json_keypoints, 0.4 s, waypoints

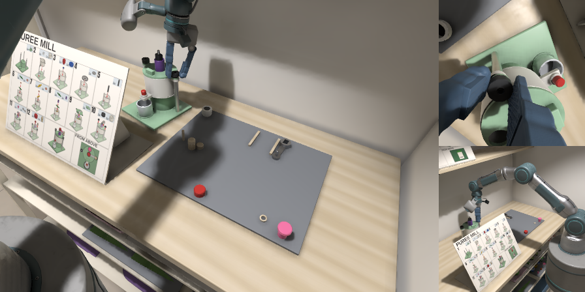R 670 189 159, -11 12 -99, -66 73 17, 25. Base. Camera 113 -322 546, 64 36 -68, 54 -84 6
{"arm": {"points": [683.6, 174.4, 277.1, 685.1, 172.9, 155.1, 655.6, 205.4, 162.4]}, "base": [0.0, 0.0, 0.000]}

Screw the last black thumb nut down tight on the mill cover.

{"arm": {"points": [676.3, 170.5, 275.4, 677.6, 174.3, 154.3, 685.7, 206.6, 160.1]}}
